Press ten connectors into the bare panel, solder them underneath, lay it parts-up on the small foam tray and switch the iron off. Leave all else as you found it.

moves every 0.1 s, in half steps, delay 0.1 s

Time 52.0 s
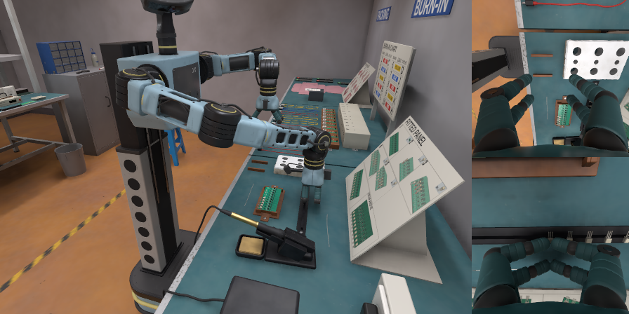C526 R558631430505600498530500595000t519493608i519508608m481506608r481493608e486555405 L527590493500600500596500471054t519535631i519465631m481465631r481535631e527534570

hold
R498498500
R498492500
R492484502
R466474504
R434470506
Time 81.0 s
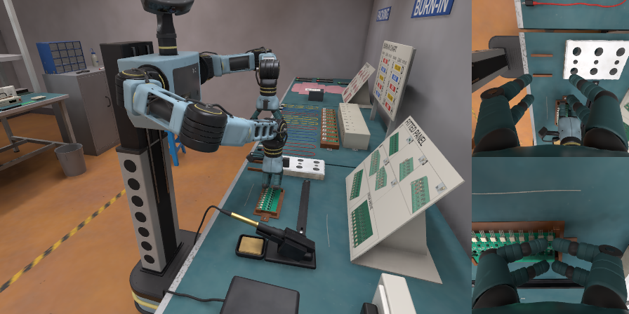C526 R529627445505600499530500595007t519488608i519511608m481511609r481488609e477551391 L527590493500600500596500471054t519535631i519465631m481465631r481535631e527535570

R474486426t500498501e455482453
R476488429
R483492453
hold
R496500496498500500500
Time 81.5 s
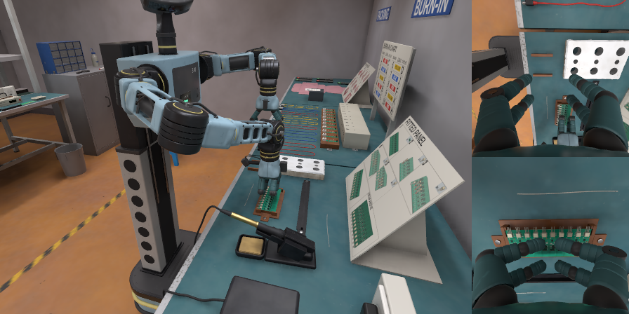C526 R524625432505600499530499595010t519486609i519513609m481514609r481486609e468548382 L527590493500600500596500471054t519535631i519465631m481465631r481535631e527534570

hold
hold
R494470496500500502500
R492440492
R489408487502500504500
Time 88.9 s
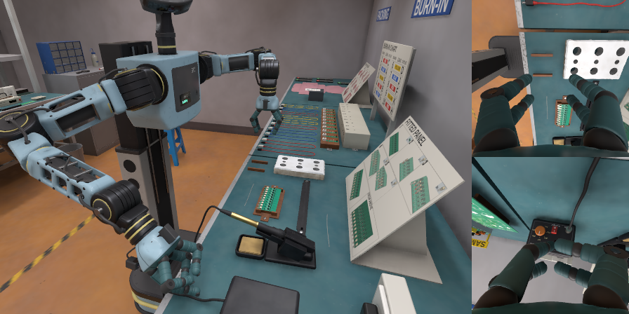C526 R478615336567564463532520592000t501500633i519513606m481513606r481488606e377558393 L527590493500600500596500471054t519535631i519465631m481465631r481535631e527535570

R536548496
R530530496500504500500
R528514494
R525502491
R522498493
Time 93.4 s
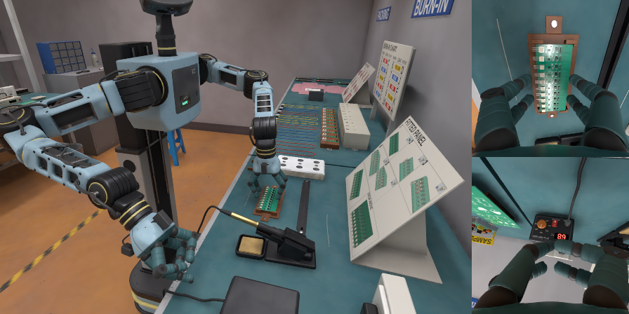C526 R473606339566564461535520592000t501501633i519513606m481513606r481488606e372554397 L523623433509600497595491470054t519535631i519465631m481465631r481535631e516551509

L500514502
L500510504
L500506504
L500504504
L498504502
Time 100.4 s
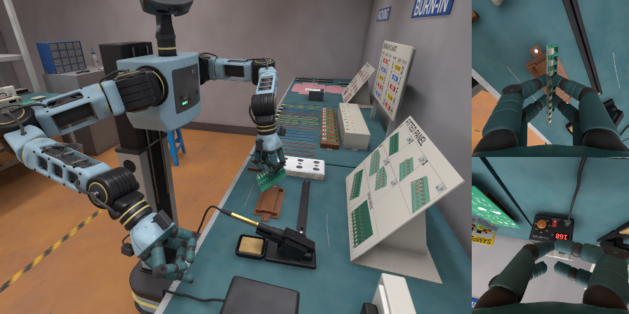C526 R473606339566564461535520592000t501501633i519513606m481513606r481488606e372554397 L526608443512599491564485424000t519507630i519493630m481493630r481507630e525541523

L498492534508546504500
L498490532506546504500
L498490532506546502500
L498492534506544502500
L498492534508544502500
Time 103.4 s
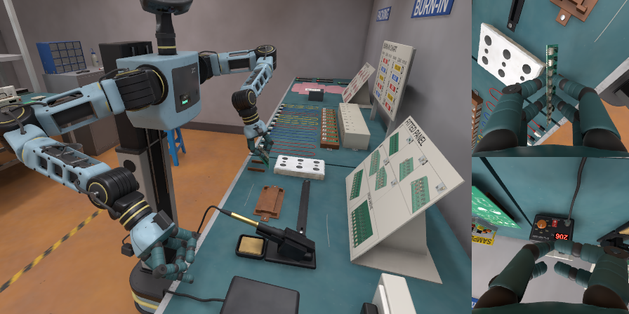C526 R473606339566564461535520592000t501501633i519513606m481513606r481488606e372553397 L523611484536593497408535484000t519507630i519493630m481493630r481507630e529531552

L496510534509544486500
L496508528507534488500
L497506518504520494500
hold
hold
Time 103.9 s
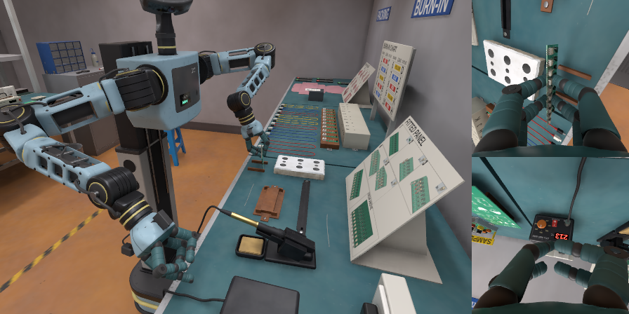C526 R473606339566564461535520592000t501501633i519513606m481513606r481488606e372553397 L523613489541591492409542506000t519507630i519493630m481493630r481507630e529530556

hold
L499502512502514494500
L497506522505528490500
L497508526505534490500
L497506524504528492500
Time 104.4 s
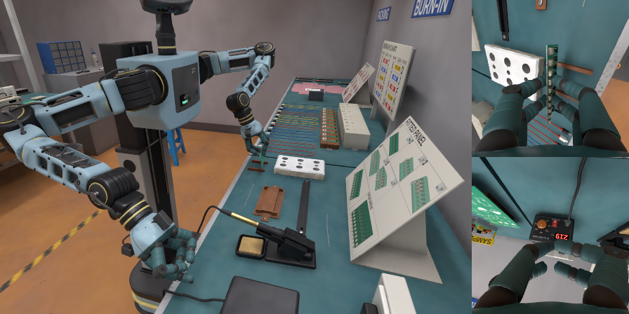C526 R474606339566564461535520592000t501501633i519513606m481513606r481488606e372553397 L523614492544589488413545519000t519507630i519493630m481493630r481507630e529529559

L497504516502516494500
hold
hold
hold
hold
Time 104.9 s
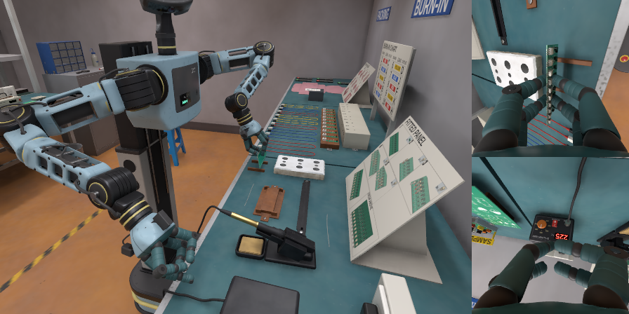C526 R474606339566564461535520592000t501501633i519513606m481513606r481488606e372553397 L523614493545588486416547526000t519507630i519493630m481493630r481507630e528529561

L500506502500502500500
L500516502
L500522502e503504488
L498522502e503508488
L498514502
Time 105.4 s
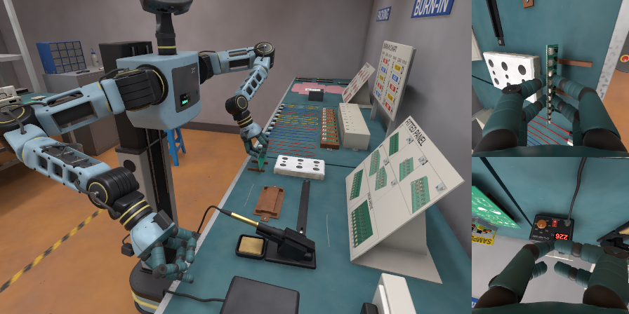C526 R474606339566564461535520592000t501501633i519513606m481513606r481488606e372553397 L523618493545588486416547527000t519507630i519493630m481493630r481507630e529530559

Lt500498499i500505498m500505498r500494497
L498502504t500499500i500502499m500502499r500498499
L494502504500500502500t500501500i500499500m500499500r500501500
L492504506t500503500i500497500m500497500r500503500
L492506506500500502500t500501500i500499500m500499500r500501500
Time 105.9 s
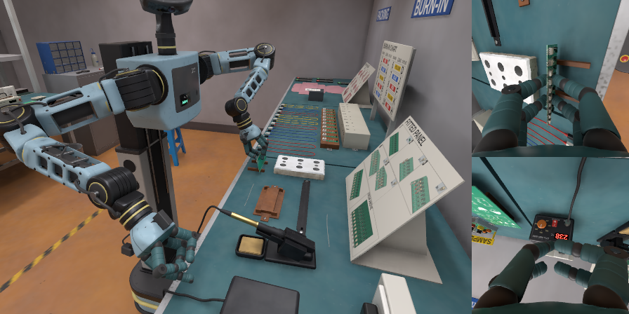C526 R473606339566564461535520592000t501501633i519513606m481513606r481488606e372553397 L522619493544589486415546527001t519509630i519491630m481491630r481508630e529531559

L490510505t500502500i500498500m500498500r500502500
L488512505t500506500i500493500m500494500r500507500
L486512505t500507501i500493501m500493501r500508501
L488514505t500507501i500493501m500493501r500507501
L488514505t500505501i500495501m500495501r500505501
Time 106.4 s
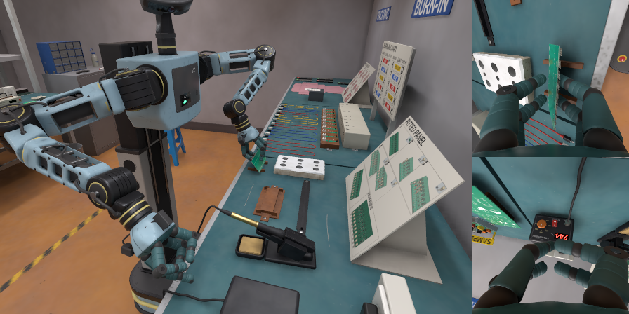C526 R473606339566564461535520592000t501501633i519513606m481513606r481488606e372553397 L520621494544589486415546526015t519516631i519485631m481485631r481516631e529533558

L488514505t500506500i500494500m500494500r500506500
L490512505500500502500i500495500m500495500
L492512506502500504500t500505500i500494500m500494500r500506500
L494510504502500504500
L492510504t500505500i500494500m500494500r500506500
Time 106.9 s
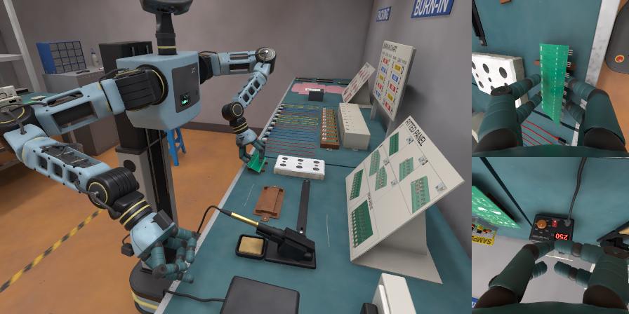C526 R473606339566564461535520592000t501501633i519513606m481513606r481488606e372553397 L518624495542590487415544527030t519523631i519477631m481477631r481523631e530535557

L492508504500500502500
L492506506500500502500t500505500i500495500m500495500r500505500
L492502506502500504500
L494500504502500508500t500505500i500495500m500495500r500505500
L494500504502500508500r500505500
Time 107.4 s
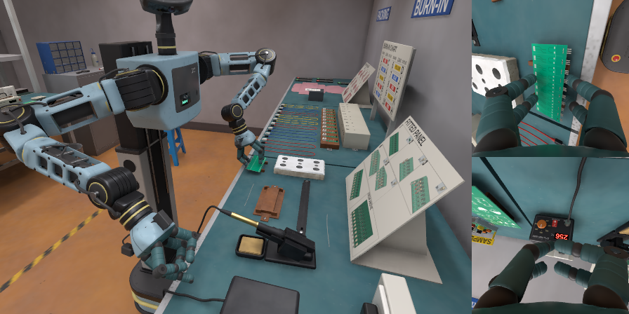C526 R473606339566564461535520592000t501501633i519513606m481513606r481488606e372553397 L516626495540591488413542527042t519529631i519471631m481471631r481528631e530536557

L494500504502500508500t500506500i500495500m500495500r500506500
L494500504502500508500t500506500r500506500
L494496504t500506500r500506500
L496488504r500506500
L498478502r500504500
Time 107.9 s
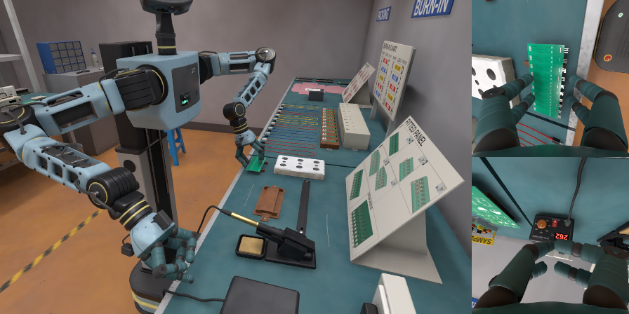C526 R474606339566564461535520592000t501501633i519513606m481513606r481488606e372553397 L515625496535593489411537528053t519536631i519467631m481466631r481535631e529535559

L498464502t500499500r500499500
L498454502t500498500
L498452502
L500456502
L500472502t500499500
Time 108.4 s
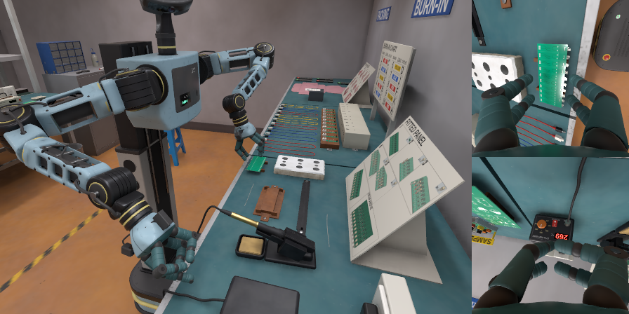C526 R473606339566564461535520592000t501501633i519513606m481513606r481488606e372553397 L515616496535593488411537528052t519535631i519466631m481466631r481535631e528529561

L500486502
hold
hold
hold
B496499500
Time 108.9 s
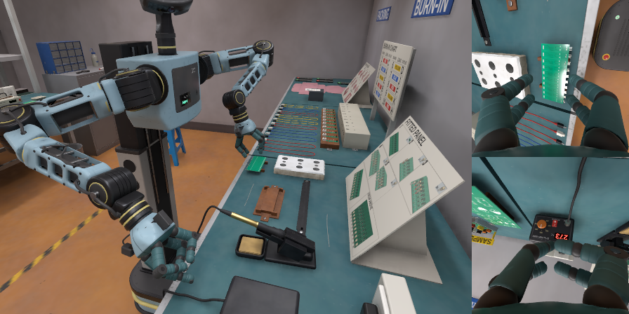C526 R474606339566564461535520592000t501501633i519513606m481513606r481488606e372553397 L515614496535593488411537528052t519534631i519466631m481466631r481534631e528528562

B484497499
B468494499
B457492499
B454492498
B459493498
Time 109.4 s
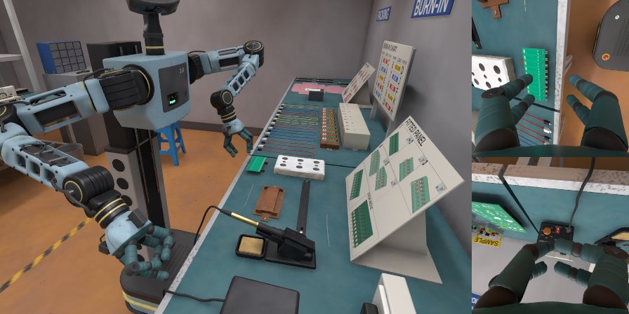C526 R455605341566564461535520591000t501501633i519513606m481513606r481488606e354553400 L497614497536593488412538528052t519534631i519466631m481466631r481534631e511528563

B472495499
B488498500
hold
hold
hold
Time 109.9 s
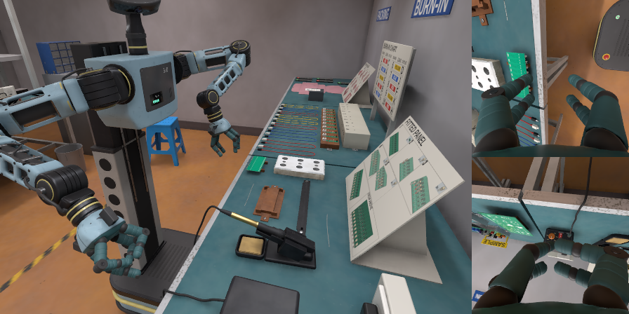C526 R449606342566564461535520591000t501501633i519513606m481513606r481488606e347553400 L491614498535593488411537528052t519534631i519466631m481466631r481534631e504528564

hold
hold
hold
hold
hold
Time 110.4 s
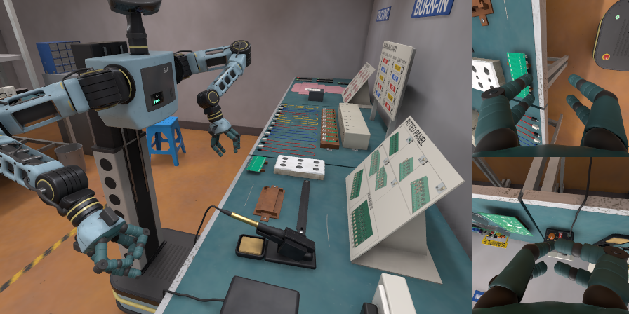C526 R448606342566564461535520591000t501501633i519513606m481513606r481488606e347553400 L491614498535593488411537528052t519534631i519466631m481466631r481534631e504528564

hold
hold
hold
L490504499498500506500
L470516490493500516500
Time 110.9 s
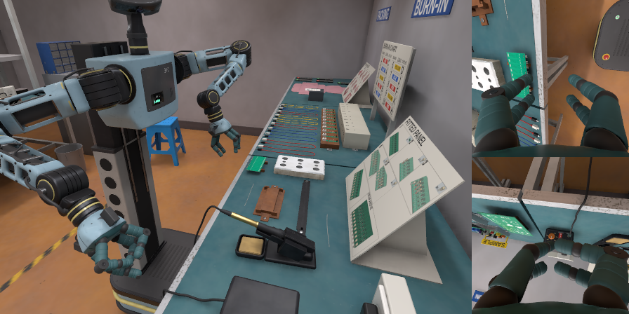C526 R448606342566564461535520591000t501501633i519513606m481513606r481488606e347553400 L490614498534593488411536528052t519534631i519466631m481466631r481534631e504528564

L441530479486500531500
L408538463477500549500
L379540449468496566500e503574518
L353530436459492584500e495594526
L338510425453486595500e486610531
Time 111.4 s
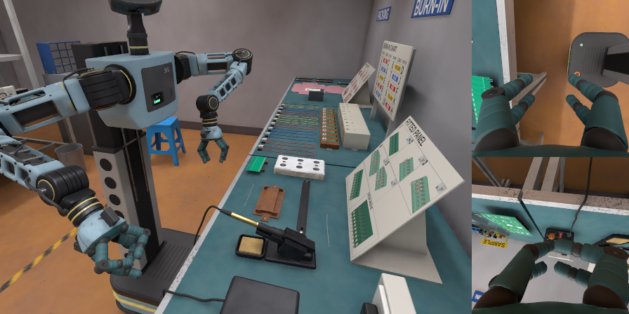C526 R448606342566564461535520591000t501501633i519513606m481513606r481488606e347553400 L468622488497596472403504522052t519534631i519466631m481466631r481534631e505541566

L339482415444478605500e476616541
L355454408438466611500e461624548
L389428408434452612500e447622555
L437416414434438610500e433616558
L488416431438426607500e420606562
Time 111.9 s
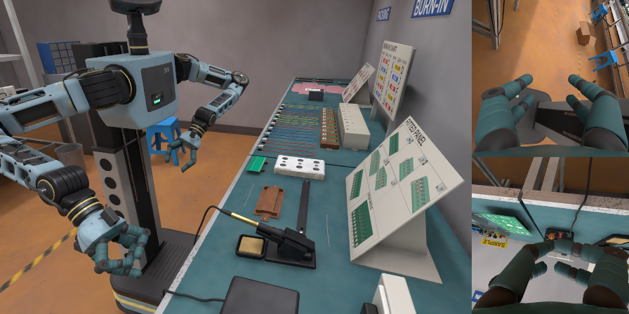C526 R448606342566564461535520591000t501501633i519513606m481513606r481488606e347553400 L439611467449548428424436511052t519534631i519466631m481466631r481534631e496567575

L537432452444416599500e410594563
L575460478453408589500e406580561
L598490507462404576500
L608520538472404565500
L603542562483410553500
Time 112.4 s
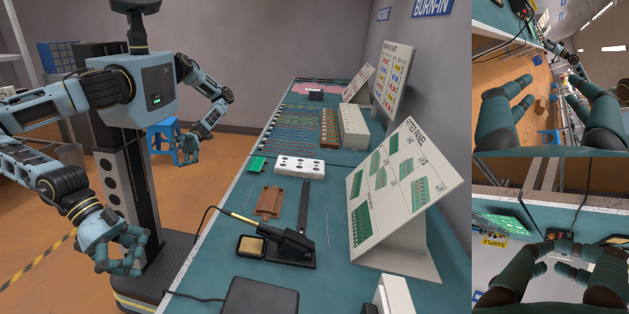C526 R448606342566564461535520591000t501501633i519513606m481513606r481488606e347553400 L455602462497496400474403504052t519534631i519466631m481466631r481534631e477584588

L590556575492418544500e419526544
L570558578498430534500
L552554571501444526500
L533540556501458516500
L518524535502474508500
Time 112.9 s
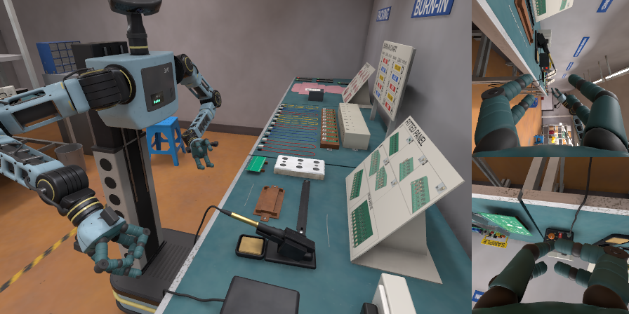C526 R448606342566564461535520591000t501501633i519513606m481513606r481488606e347553400 L471613477545499411498400501052t519534631i519466631m481466631r481534631e464587595

hold
hold
hold
hold
hold
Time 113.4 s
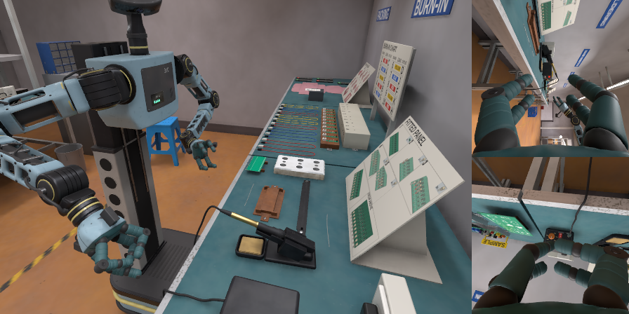C526 R448606342566564461535520591000t501501633i519513606m481513606r481488606e347553400 L472615479550500413500400500052t519534631i519466631m481466631r481534631e462587596

Rt501498500i500501501m500501501r500499501 L500500502
Rt504486504i500509512m500509512r500491512
Rt508464506i500527524m500527524r500472524
Rt514447502i500545524m500545524r500455524
Rt512453497i500541515m500541515r500459515
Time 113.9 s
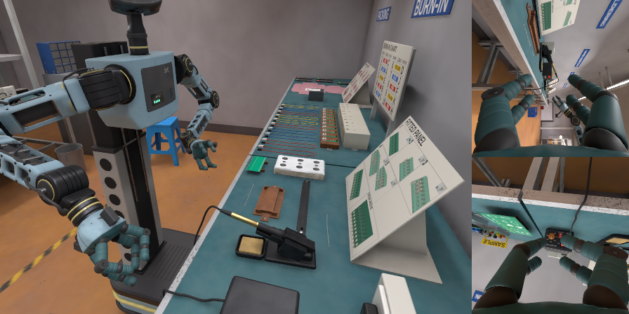C526 R448606342566564461535520591051t509468639i519535628m481535628r481465628e347553400 L472615479550500413500400500052t519534631i519466631m481466631r481534631e462587596

hold
Rt505484495
Rt503491496i500507498m500507498r500492498
Ri500505499m500505499
R500490502t500507499i500493499m500493499r500507499
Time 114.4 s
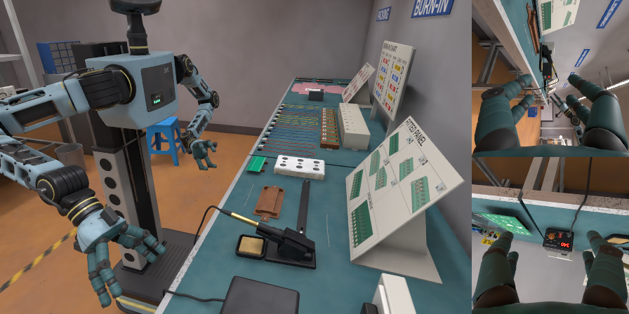C526 R448606342566564461535520591112t519435631i519564631m481564631r481436631e347553400 L472615479550500413500400500052t519534631i519466631m481466631r481534631e462587596

R500466502t500511500i500489500m500489500r500511500
R500438504500500502500t500511500i500489500r500511500e496488504
R504412508504502506500t500510499i500490499m500490499r500510499e496482500
R509406517509504513500t500510499i500490499m500490499r500510499e503478488
R517422527515506521500t500511500i500489500m500489500r500511500e518474469
